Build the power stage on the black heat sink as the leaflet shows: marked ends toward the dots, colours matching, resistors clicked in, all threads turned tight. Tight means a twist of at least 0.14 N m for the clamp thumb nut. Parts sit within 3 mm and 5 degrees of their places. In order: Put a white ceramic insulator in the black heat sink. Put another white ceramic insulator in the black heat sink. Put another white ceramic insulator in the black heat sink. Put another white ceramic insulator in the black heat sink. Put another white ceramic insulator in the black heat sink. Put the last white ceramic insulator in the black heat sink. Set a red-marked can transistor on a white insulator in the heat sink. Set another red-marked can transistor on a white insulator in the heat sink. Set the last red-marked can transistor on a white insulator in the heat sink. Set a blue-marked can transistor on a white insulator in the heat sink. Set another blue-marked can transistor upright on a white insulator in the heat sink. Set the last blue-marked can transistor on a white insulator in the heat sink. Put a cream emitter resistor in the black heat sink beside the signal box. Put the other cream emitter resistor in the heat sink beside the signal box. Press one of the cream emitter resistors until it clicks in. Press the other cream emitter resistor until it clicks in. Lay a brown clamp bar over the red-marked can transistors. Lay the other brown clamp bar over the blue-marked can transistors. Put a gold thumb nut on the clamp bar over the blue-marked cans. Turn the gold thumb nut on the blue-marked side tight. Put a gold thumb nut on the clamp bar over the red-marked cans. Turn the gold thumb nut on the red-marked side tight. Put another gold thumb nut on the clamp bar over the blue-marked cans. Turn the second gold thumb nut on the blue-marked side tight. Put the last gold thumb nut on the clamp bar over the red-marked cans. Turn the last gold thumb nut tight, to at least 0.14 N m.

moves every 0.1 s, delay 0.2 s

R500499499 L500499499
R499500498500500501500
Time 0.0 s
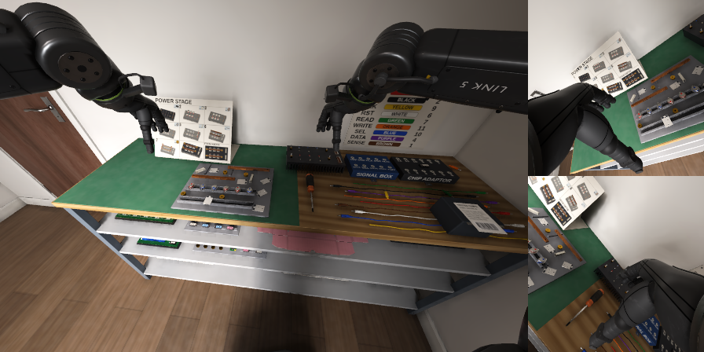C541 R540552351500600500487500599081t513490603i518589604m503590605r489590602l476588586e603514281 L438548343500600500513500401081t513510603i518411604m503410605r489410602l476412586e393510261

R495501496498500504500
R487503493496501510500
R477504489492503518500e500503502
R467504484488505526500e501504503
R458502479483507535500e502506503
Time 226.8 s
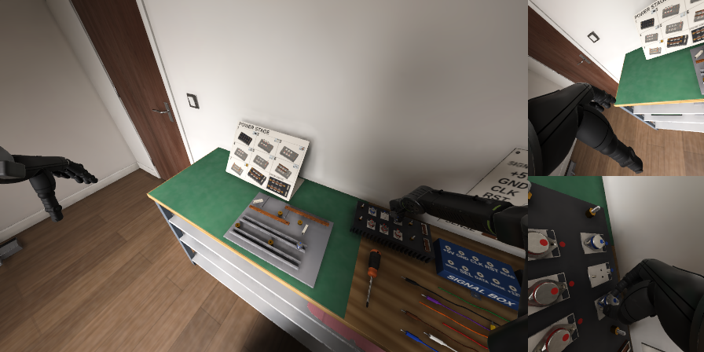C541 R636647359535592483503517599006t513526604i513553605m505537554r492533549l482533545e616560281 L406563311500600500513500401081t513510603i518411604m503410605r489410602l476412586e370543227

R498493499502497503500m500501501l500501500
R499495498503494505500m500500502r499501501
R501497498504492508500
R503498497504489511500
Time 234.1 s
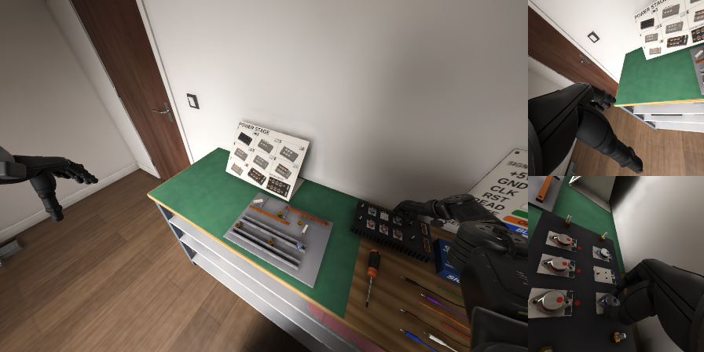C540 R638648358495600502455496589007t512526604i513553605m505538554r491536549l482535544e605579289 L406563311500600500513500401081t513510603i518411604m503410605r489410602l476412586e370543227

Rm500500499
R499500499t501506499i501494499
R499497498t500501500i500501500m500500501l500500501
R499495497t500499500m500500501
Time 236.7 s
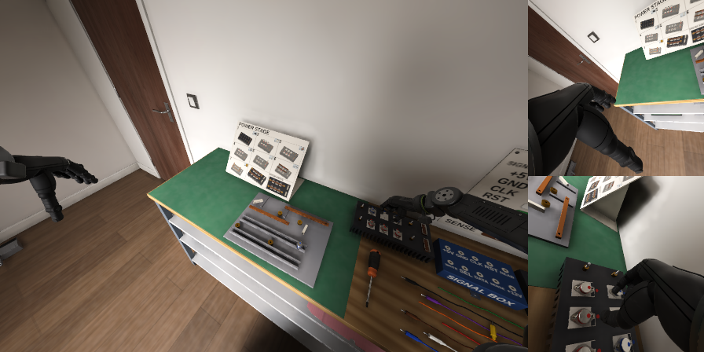C540 R613637353496600501452497588018t512518604i513560606m505537562r492534555l482532550e623562265 L406563311500600499513499401081t513510603i518411604m503410605r489410602l476412586e370543227

R435499485500497500500
R435499485
R435499485500498500500
R435499485500498499500
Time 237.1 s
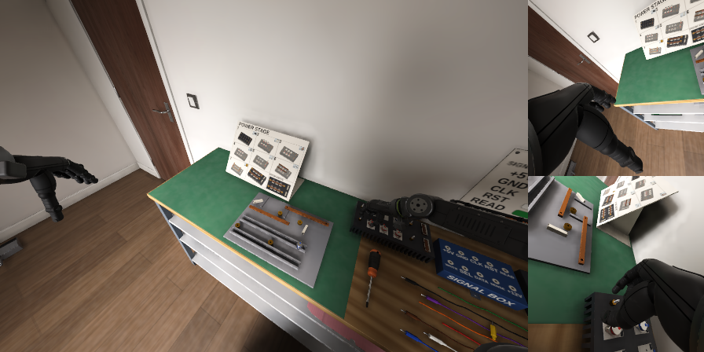C540 R591637348497600501449498586018t512518604i513560606m505537562r492534555l482532550e624561264 L406563311500600499513499401081t513510603i518411604m503410605r489410602l476412586e370543227

R436499485500497499500
R436499485
R436499485500498500500
R436499486500498500500
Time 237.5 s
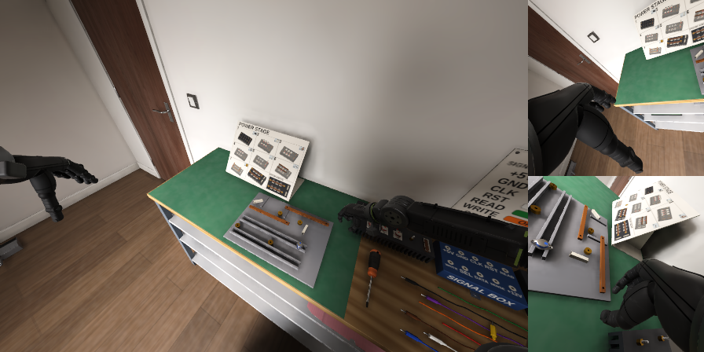C541 R569637343499600501447499585018t512518604i513560606m505537562r492534555l482532550e622564268 L406563311500600500513500401081t513510603i518411604m503410605r489410602l476412586e370543227

R436499486500498499500
R438502486500498499500e479521529
R444511487500498500500e477522528
R454520489500498500500
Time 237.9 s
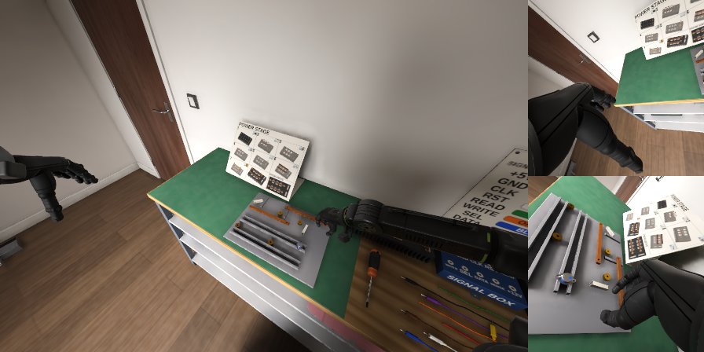C541 R548637338500600500445500583018t512518604i513560606m505537562r492534555l482532550e617571277 L406563311500600500513500401081t513510603i518411604m503410605r489410602l476412586e370543227

R470525492
R485523495
R495517498
R500511499
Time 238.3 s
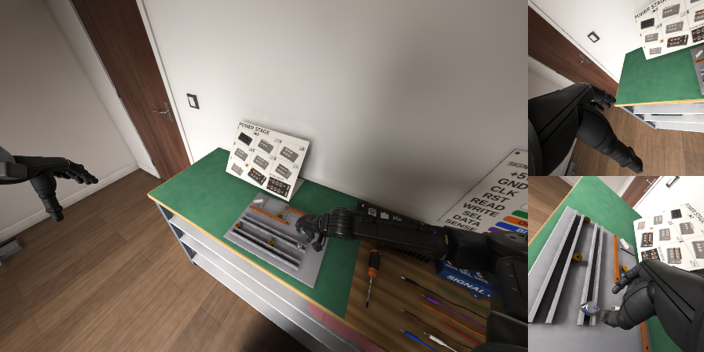C541 R534644335500600500443500582018t512518604i513560606m505537562r492534555l482532550e611578283 L406564311500600500513500401081t513510603i518411604m503410605r489410602l476412586e371543227

R500506499
R501503499
hold
hold
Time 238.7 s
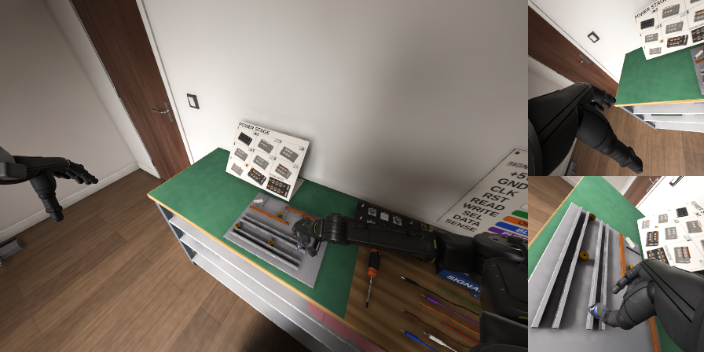C541 R533648335500600500443500582018t512518604i513560606m505537562r492534555l482532550e610580283 L406563311500600500513500401081t513510603i518411604m503410605r489410602l476412586e371543227

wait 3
R501500499
hold
hold
R503500500500499499500
R505502500
R505506500
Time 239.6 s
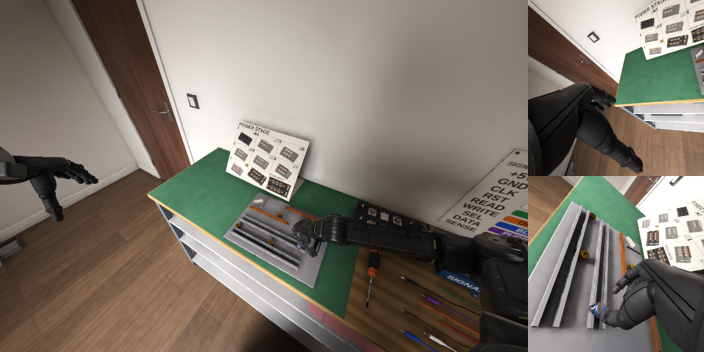C541 R533648335500600500443500582018t512518604i513560606m505537562r492534555l482532550e610580283 L406563311500600500513500401081t513510603i518411604m503410605r489410602l476412586e371543227

R503512499500499500500
R501516499
R501517499
R501514499
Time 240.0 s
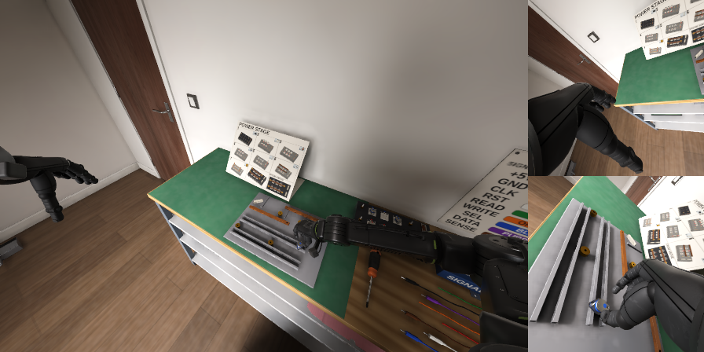C541 R534651335501600500442500581018t512518604i513560606m505537562r492534555l482532550e609581283 L406563311500600500513500401081t513510603i518411604m503410605r489410602l476412586e371543227

R501511499
hold
hold
hold
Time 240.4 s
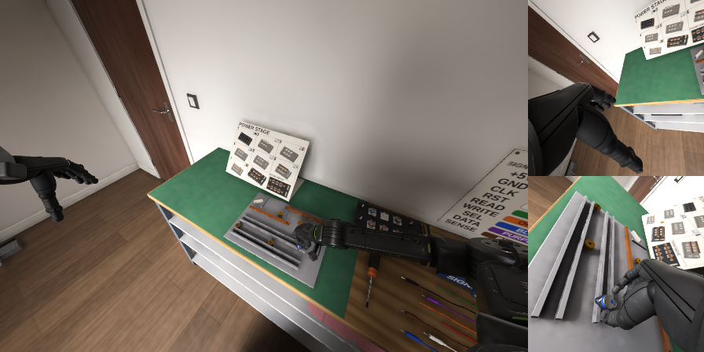C541 R534656335501600500442501581018t512518604i513560606m505537562r492534555l482532550e609583282 L406563311500600500513500401081t513510603i518411604m503410605r489410602l476412586e371543227

hold
Rt500505500i500494500
hold
Rt500505500i500494500
Rt500504500i500494500
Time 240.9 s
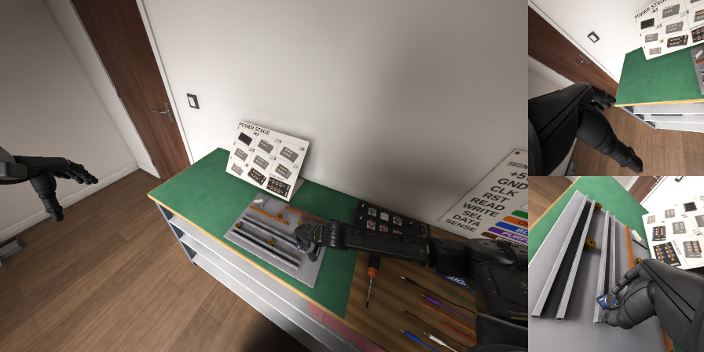C541 R534656335501600500442500581013t512521604i513557606m505537562r492534555l482532550e609583282 L406563311500600500513500401081t513510603i518411604m503410605r489410602l476412586e371543227

Rt500504500i500494500
Rt500504500i500493500
Rt501503499i501495498
Rt501507498i502491497m500500499r500500499l500501499
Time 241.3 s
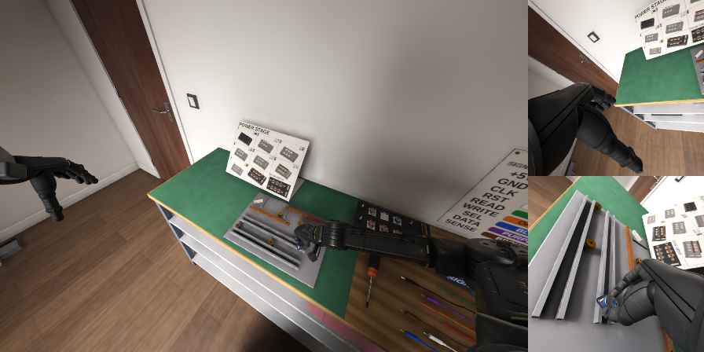C541 R534656335501600500442500581008t512524605i513552606m505537562r492534555l482532550e609583282 L406563311500600500513500401081t513510603i518411604m503410605r489410602l476412586e371543227

Rt501512496i502488495m500500497r500500498l501500498
Rt501513496
Rt501514496i502488496m500500497r500500498l501500498
Rm500500497r500500498l501500498
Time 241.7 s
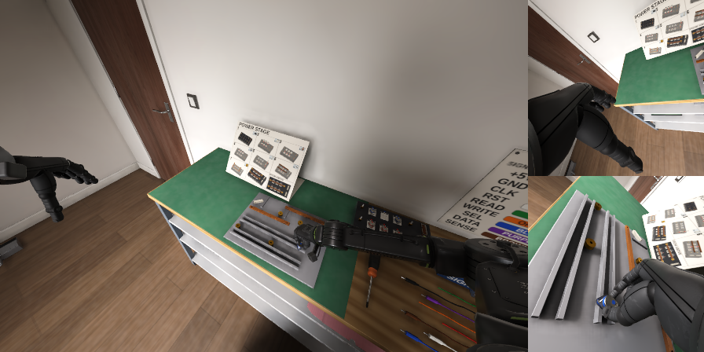C541 R534656335501600500442500581007t513524604i513551605m505537560r492534553l483533548e609583282 L406563311500600500513500401081t513510603i518411604m503410605r489410602l476412586e371543227

Rt501513497r500500498
Rm500500497r500500498l500500498
hold
Rm500500498r500500498l500500498
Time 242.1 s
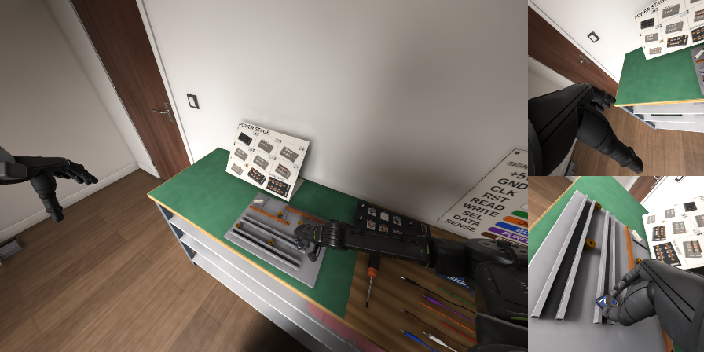C541 R534656335501600500442500581007t513525605i514551606m505537557r492534551l483533546e609583282 L406563311500600500513500401081t513510603i518411604m503410605r489410602l476412586e371543227

Rm500500498r500500498l500501498
R500495499
R500490499
R500482500t502513496m500501499r500501499l500501499
R500475499
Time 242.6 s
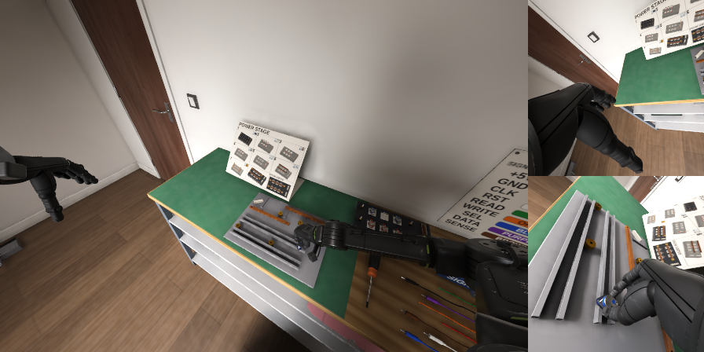C541 R534655335501600500442500581007t512525605i514551606m506537554r492534549l482534544e609582282 L406563311500600500513500401081t513510603i518411604m503410605r489410602l476412586e371543227

R500466499
R500460499
R500461499t502512496r499501499l500501500
R501467499
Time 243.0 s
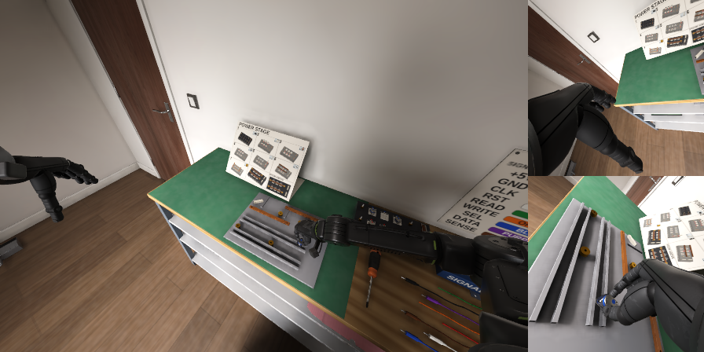C541 R534647335501600500442500581007t513525605i514551606m506538553r492535548l482534543e611578282 L406563311500600500513500401081t513510603i518411604m503410605r489410602l476412586e371543227

R500478499
hold
hold
hold
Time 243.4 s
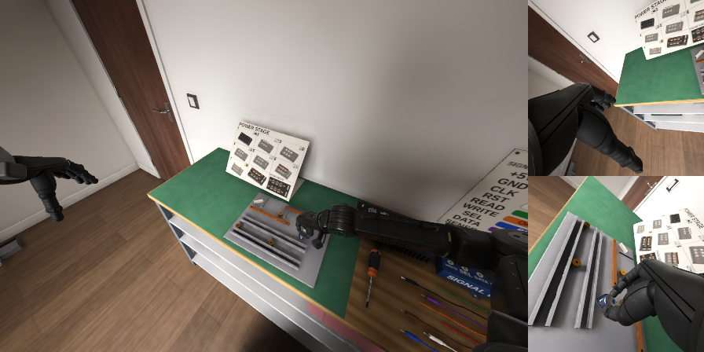C541 R534636335501600500442500581007t513525604i514551606m506538553r491536547l482535543e612575282 L406563311500600500513500401081t513510603i518411604m503410605r489410602l476412586e371543227

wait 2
R501499499e500499502 L501502499e500503501
Re501501502 L501506499e500506501
Re501504501 L500510499e500510501
Re502508501 L500513499e500513500
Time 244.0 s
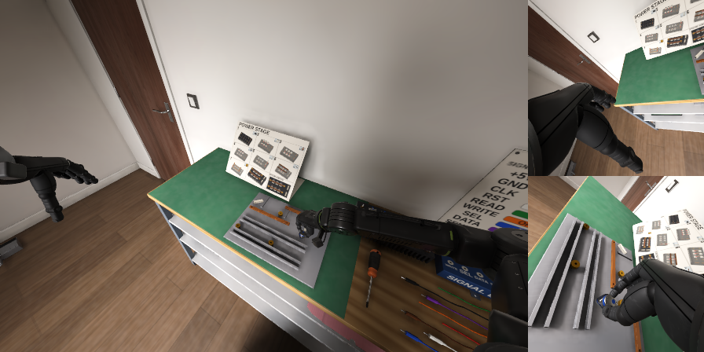C540 R534635335501600500442501581007t513525604i514551606m506538553r491536547l482535543e613574282 L406563311500600500513500401081t513510603i518411604m503410605r489410602l476412586e371544227

Re502511500 L500517498e500517500
Re502513500 L501520498e500520500
R500498499e502514500 L501522499e500522501
Re502514501 L501524499e500523501
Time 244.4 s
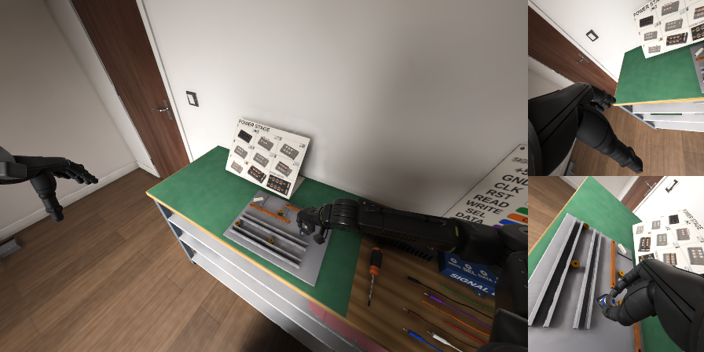C541 R534630335501600500442500581007t513525604i514551606m506538553r491536547l482535543e613572282 L406563311500600500513500401081t513510603i518411604m503410605r489410602l476412586e371544227

Re502515501 L500525499e500525500
Re502516501 L500526499e500526500
Re502518500 L500526499e500526500
Re502517501 L501525499e500525500
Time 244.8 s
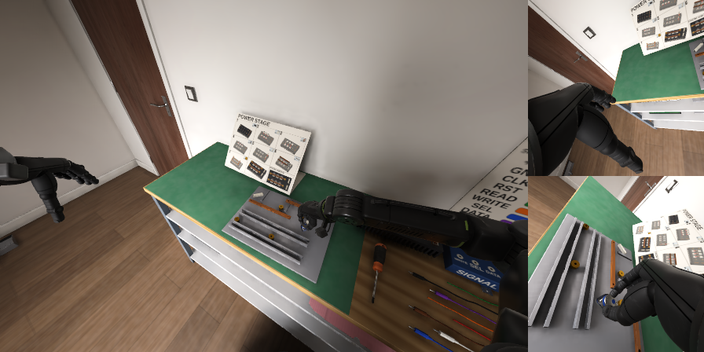C541 R534622335501600500442500581007t513525604i514551606m506538553r491536547l482535543e614569282 L406564311500600500513500401081t513510603i518411604m503410605r489410602l476412586e371545227

R501500499e501518501 L501524498e500525501
Re501517501 L501522498e500524501
Re501515501 L500520499e500521501
R500500499e500512501 L500517499e501517501
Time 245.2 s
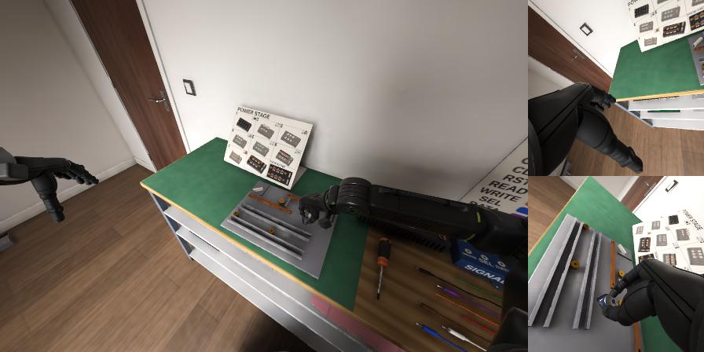C541 R534613335501600500442500581007t513525604i514551606m506538553r491536547l482535543e615566282 L406564311500600500513500401081t513510603i518411604m503410605r489410602l476412586e371545227

Re500510501 L500514499e500513500
R500500499e500508501 L501510499e500510500
L501506499
hold
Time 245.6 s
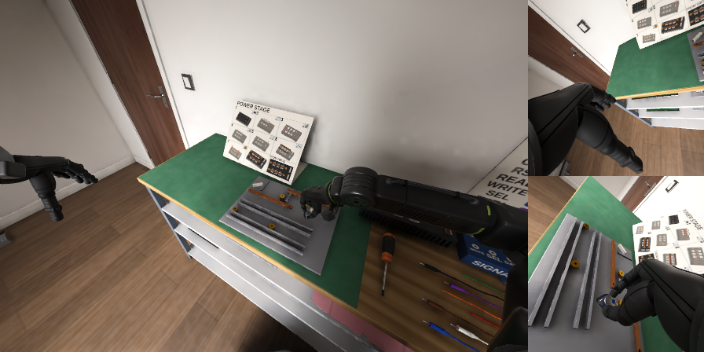C541 R534607335501600500442500581007t513525604i514551606m506538553r491536547l482535543e615563282 L406563311500600500513500401081t513510603i518411604m503410605r489410602l476412586e371544227

hold
hold
R511500502
R524500506
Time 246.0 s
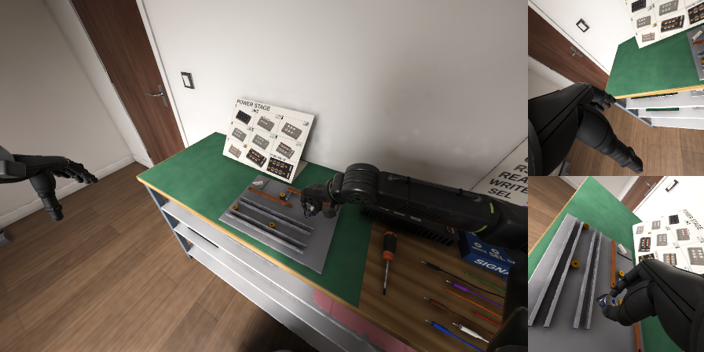C541 R534606335501600500442500581007t513525604i514551606m506538553r491536547l482535543e615562282 L406563311500600500513500401081t513510603i518411604m503410605r489410602l476412586e371543227

R540500511500501500500
R552500514
R560500517
R564500519501501500500
